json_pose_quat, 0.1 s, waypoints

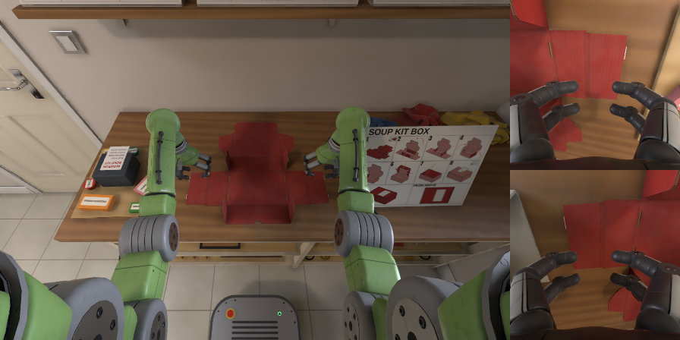R 559 -233 80, 0 15 -99, -1 99 15, 44, tips 18 -30 131, 18 29 131, -18 30 131, -18 -30 131. L 554 215 79, 0 -15 -99, -1 99 -15, 43, tips 18 30 131, 18 -29 130, -18 -29 130, -18 30 130. Base. Head 0 55. Camera 106 0 749, 57 0 -82, 0 -100 0
{"right": {"position": [0.559, -0.233, 0.080], "rotation": [0.000, -0.005, 0.997, 0.074], "gripper": 0.044, "thumb": [0.018, -0.030, 0.131], "index": [0.018, 0.029, 0.131], "middle": [-0.018, 0.030, 0.131], "ring": [-0.018, -0.030, 0.131]}, "left": {"position": [0.554, 0.215, 0.079], "rotation": [0.002, -0.007, 0.997, -0.074], "gripper": 0.043, "thumb": [0.018, 0.030, 0.131], "index": [0.018, -0.029, 0.130], "middle": [-0.018, -0.029, 0.130], "ring": [-0.018, 0.030, 0.130]}, "base": [0.000, 0.000, 0.000], "head": [0.000, 0.961]}

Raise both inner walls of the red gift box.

{"right": {"position": [0.557, -0.238, 0.078], "rotation": [-0.002, -0.005, 0.997, 0.071], "middle": [-0.018, 0.029, 0.131], "ring": [-0.018, -0.031, 0.131]}, "left": {"position": [0.551, 0.220, 0.077], "rotation": [-0.001, -0.007, 0.998, -0.070], "gripper": 0.044, "ring": [-0.018, 0.030, 0.131]}, "head": [-0.008, 0.958]}
